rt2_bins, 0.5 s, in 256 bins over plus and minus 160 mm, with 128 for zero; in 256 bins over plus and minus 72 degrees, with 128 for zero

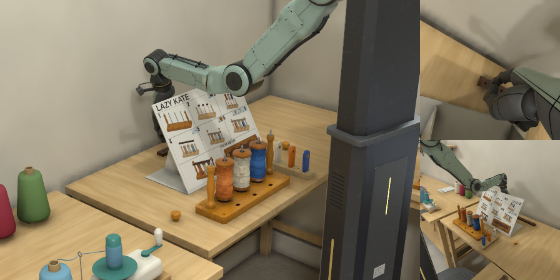R 637 117 100, -55 -20 -81, 83 -16 -53, 0, tips 41 93 114, 37 131 145, 7 48 77, -14 45 71. Base. Camera -1180 1341 1013, 73 -56 -39, -60 -80 1

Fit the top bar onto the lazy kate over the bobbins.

0 129 128 109 128 128 128 255 128 128 128 128 128 128 128 128 128 128 128 128 128 128 128
